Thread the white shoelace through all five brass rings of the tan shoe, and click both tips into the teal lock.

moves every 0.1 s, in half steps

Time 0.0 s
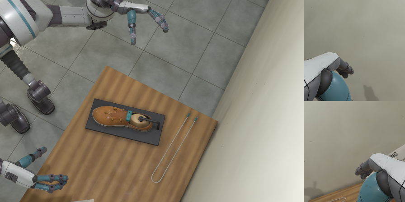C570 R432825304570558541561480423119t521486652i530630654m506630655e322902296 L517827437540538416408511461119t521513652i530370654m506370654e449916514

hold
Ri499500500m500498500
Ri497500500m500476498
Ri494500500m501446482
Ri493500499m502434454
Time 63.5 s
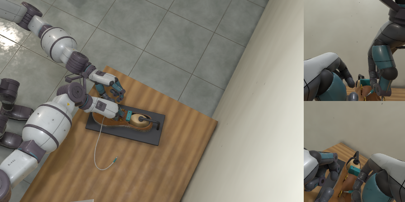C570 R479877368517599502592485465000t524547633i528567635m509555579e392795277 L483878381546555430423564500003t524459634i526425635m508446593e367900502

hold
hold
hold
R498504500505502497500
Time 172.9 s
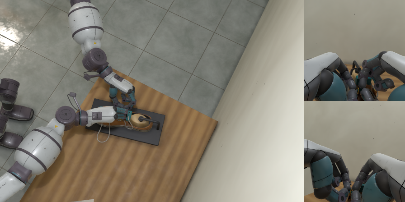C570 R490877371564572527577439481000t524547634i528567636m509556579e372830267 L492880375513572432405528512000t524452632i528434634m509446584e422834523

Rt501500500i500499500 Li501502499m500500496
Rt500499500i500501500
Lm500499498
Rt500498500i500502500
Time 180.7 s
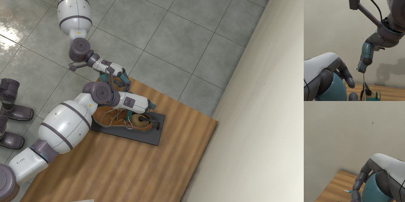C570 R515852372531593521588480457000t524547632i528567635m509556579e396798282 L488861386536566434412547499003t524459633i527425635m509446593e417834532

R595470506484512503500t501506497i501494497e563472579 L482508514500502498500
R588472503484512503500t500507497i501493496e556476579 L493512507497502496500
R580476502486512503500t501508496e549480574 L503514505497502495500
R562480502488508500500e536484558 L509514504
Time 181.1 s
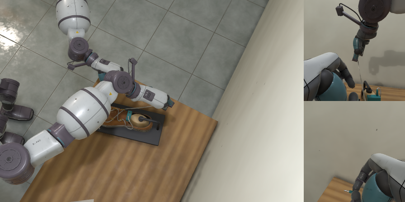C570 R532847372529595509585479453000t524547633i528567635m509556579e408793297 L487863387537564433413549499003t524459633i527425635m509446593e414836534

R541488500487500496500t501509496i502492495e519490533 L507514503499502496500
R512494498486484489500e497496495 L506510501497502495500
R487504496484470481500t501508497i502492496e473506456 L504514501497502495500
R470508492482456473500t501507497i501493496e455512429 L506514501497502495500
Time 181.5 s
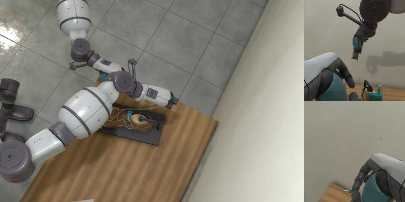C570 R534846372536593504588467467000t525548633i528567636m509556579e408792298 L488866388538562431415552499003t524459633i527425635m509446593e412839535

R462508493482448469500i501492496e445516419 L506510501497502495500
R460514492480444469500t501508496i501491495e441524420 L507514503497500495500
R458516494480442469500e438530423 L509514502497500495500
R460514494479442467500e439532430 L509512502499500494500
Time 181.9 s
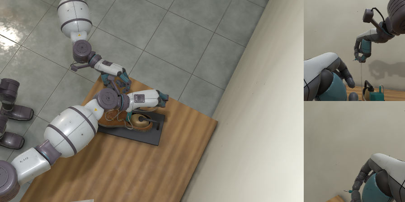C570 R527847371553584508584446507000t524547633i528567636m509556579e398795284 L490868388540559430417555499003t524459633i527425635m509446593e411842535

R460514492481442467500 L507514503499502494500
R460514492480442469500 L507514503497502495500
R461514489480442469500 L506512501
R462512491480442469500 L506508499497500496500
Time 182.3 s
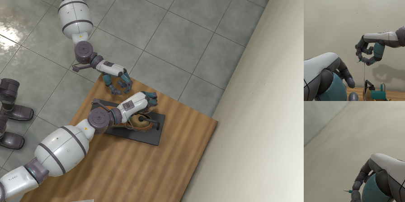C570 R520849370565573519561434545000t524547633i528567636m509556579e387803272 L491870388541557429418558499003t524459633i527425635m509446593e409845534

R463516489480442469500 L504508497
R463514489480440469500 L503508495
R465516487480440469500 L503502495
R465514487480442469500 L501504496
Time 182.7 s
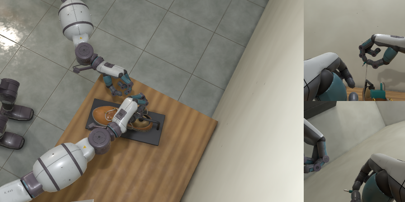C570 R513851369569563535523435572000t524548633i528567636m509556579e378819268 L492871388542556429419558499003t524459633i527425635m509446593e409846533

R465514487482442469500 L502504498
R466512491482442469500 L501504496
R467512490480442469500 L503504495
R470510492478442472500 L503504495
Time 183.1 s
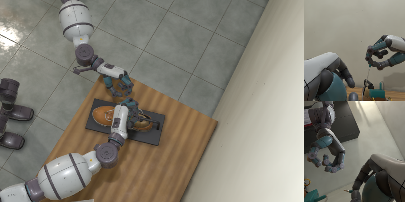C570 R506853368565554553479446581000t524548633i528567636m509556579e377828270 L492872387542556429419558499003t524459633i527425635m509446593e409847533

R469510490478442472500 L504506497
R470508492478442472500 L502504498
R470510492478442470500 L501504496
R473510495478446472500 L501504496
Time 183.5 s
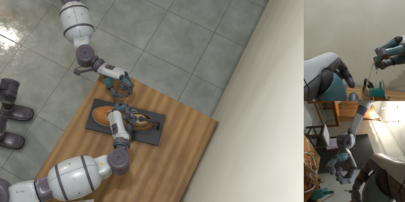C570 R499855367552551568439467572000t524548633i528567636m509556579e384827275 L492873386542556429419558499003t524459633i527425635m509446593e409848532

R477512498481452475500 L501506496
R487518505484464483500 L501504496
R496524511490476490500 L501502496
R504528518493486495500 L501504496
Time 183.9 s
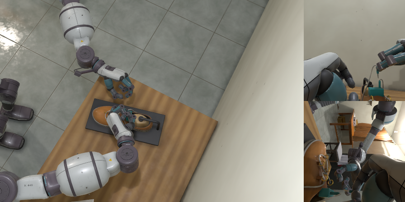C570 R497859368542551575421481558000t524548633i528567636m509556579e390824281 L493874385542556429419558499003t524459633i527425635m509446593e409849531

R508530519t501507497i501493496 L501504496
R509524516t501504498i501495497 L501504496
R506518509t501503499i501496498
R503506504
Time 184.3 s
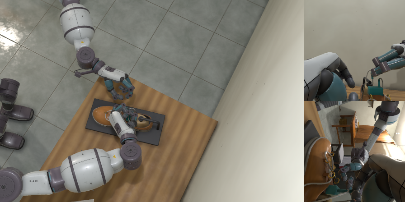C570 R498863371541552575420481557000t525547633i528567636m509556579e393826285 L493874384542556429419558499003t524459633i527425635m509446593e410849530

Ri500496497
hold
hold
hold
hold
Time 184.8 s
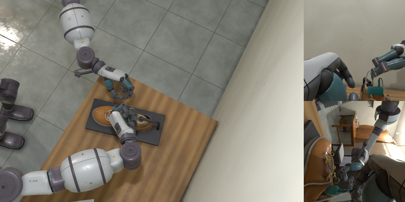C570 R498863371542552574420481557000t525547633i527567636m509556579e393826285 L493874384542556429419558499003t524459633i527425635m509446593e410849530

R500502500503494493500
R500504500506488487500
R502508500507482482500
R502506498508478480500
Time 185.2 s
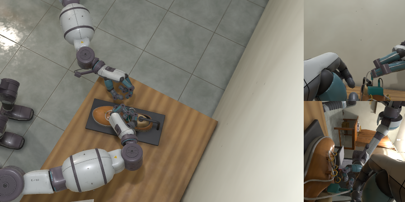C570 R498864371540547579415486551000t525547633i527567636m509556579e395828287 L493874384542556429419558499003t524459633i527425635m509446593e410849530

R502506498508478480500t500504498
R502506500507482482500i501495497
Rt500505497i501494496
Rt500503499i501496498
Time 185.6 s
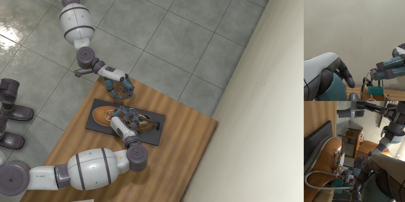C570 R498864371535539585408494540000t524547633i527567636m509556579e398829292 L493874384542556429419558499003t524459633i527425635m509446593e410849530

hold
hold
R500502500
R498504500498500502500
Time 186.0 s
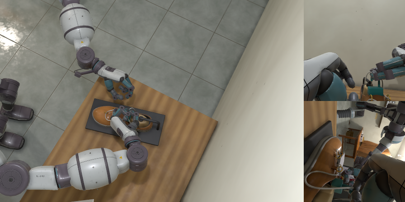C570 R498864371535539585409494540000t524547633i528567636m509556579e398829292 L493874384542556429419558499003t524459633i527425635m509446593e410849530

R498506500
R500508502
R500510500
R500508500
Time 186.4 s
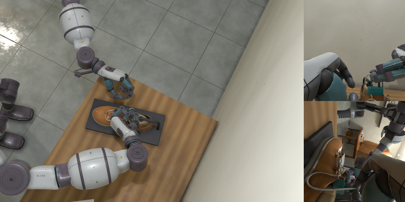C570 R498866371534540585409493540000t524547633i528567636m509556579e398829293 L493874384542556429419558499003t524459633i527425635m509446593e410849530

hold
R500504500
Rt501504498i501495497
Rt501505498
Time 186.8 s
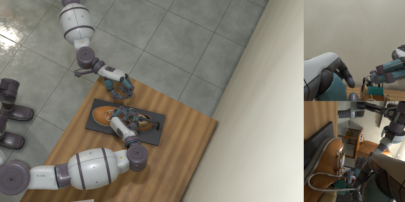C570 R498866371534540585409493540000t524547633i528567636m509556579e398830293 L493874384542556429419558499003t524459633i527425635m509446593e410849530

Rt502506497i501493496
Rt502510495i502489493m500500501
Rt503517491i503484489
R500504500t504519489i504481487
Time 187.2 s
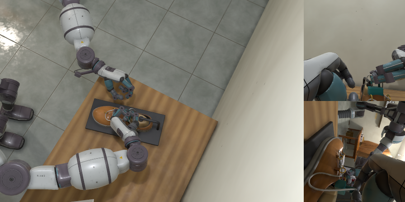C570 R498866371534540585409493540000t524548633i528567636m509556579e398830293 L493874384542556429419558499003t524459633i527425635m509446593e410849530

R500508500t504520489
R500510500m500500499
R500512500i504480486
R500512500
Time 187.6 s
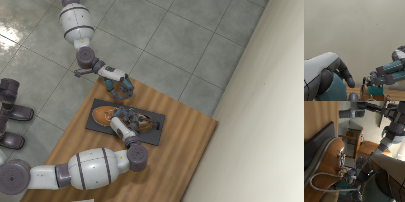C570 R498867371534540585409493540000t523548633i528567636m509556579e398830293 L493874384542556429419558499003t524459633i527425635m509446593e410849530

R500514500
R500516500
R500516500
R500518500
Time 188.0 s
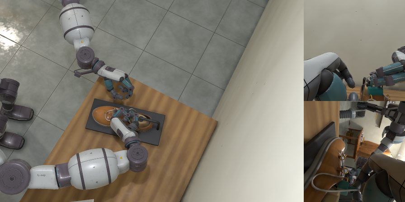C570 R498868371534540585409494540000t522548633i527567636m509556579e398830293 L493874384542556429419558499003t524459633i527425635m509446593e410849530

hold
hold
hold
hold
R500516502
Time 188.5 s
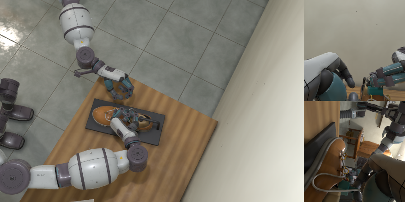C570 R498868371534540585409494540000t521548633i527567636m509556579e398831293 L493874384542556429419558499003t524459633i527425635m509446593e410849530

R500518502
R500520500
hold
hold
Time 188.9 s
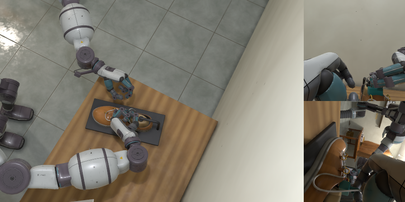C570 R498869371534540585409494540000t520549633i527567636m509556579e398831294 L493874384542556429419558499003t524459633i527425635m509446593e410849530

hold
R500516500501500506500
R502516500504500511500
R502516500507500515500
R502514500509500515500
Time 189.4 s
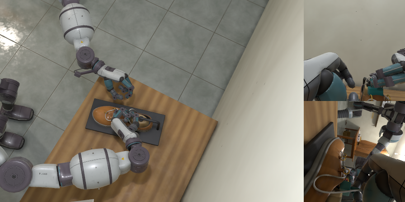C570 R498870371532540586409487540000t520549633i527567636m509556579e399832296 L493874385542556429419558499003t524459633i527425635m509446593e410849530

R502508500506500511500
hold
hold
R500504502500500502500
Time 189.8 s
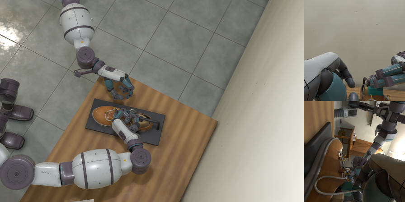C570 R498870371530539587410482539000t520549633i528567636m509556579e400832298 L493874384542556429419558499003t524459633i527425635m509446593e410849530

hold
hold
R498502500t507517490i504481488
R498500500t506515492i503484490
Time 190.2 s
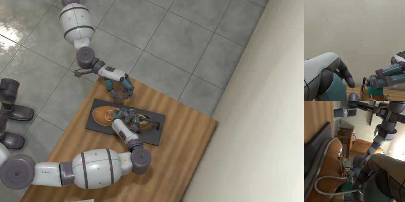C570 R498870371530539587410482539000t520548633i528567636m509556579e400832298 L493874384542556429419558499003t524459633i527425635m509446593e410849530

R500498502t506513493i503485491
R500496502t505512493i502487491
Rt505511494i502488492
hold
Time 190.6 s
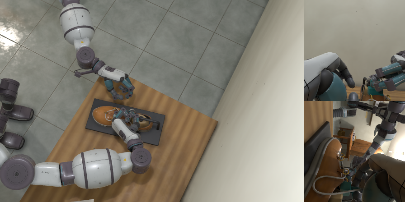C570 R498869371530539587410482539000t523548633i533566636m509556579e400832298 L493874384542556429419558499003t524459633i527425635m509446593e410849530

Rt502510494i497489493
R500500500t503507496i498492495
Rt503504498i498495497
Rt503505497
